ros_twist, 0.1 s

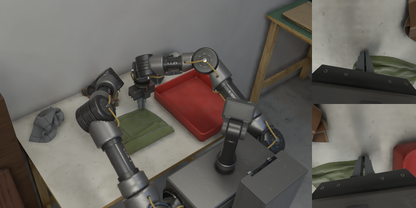R 609 -85 13, 0 1 -100, -2 -100 -1, 7. L 612 118 13, 1 0 -100, -2 -100 0, 2. Base. Camera -388 659 1212, 56 -46 -69, -61 -79 3

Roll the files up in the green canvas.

right_twist: {linear: {x: 0.001, y: 0.010, z: 0.000}, angular: {x: 0.00, y: 0.00, z: 0.00}}
right_gripper: {position: 0.008}
left_twist: {linear: {x: 0.000, y: -0.007, z: 0.000}, angular: {x: 0.00, y: 0.00, z: 0.00}}
left_gripper: {position: 0.000}
cmd_vel: {linear: {x: 0.000, y: 0.000}, angular: {z: 0.00}}
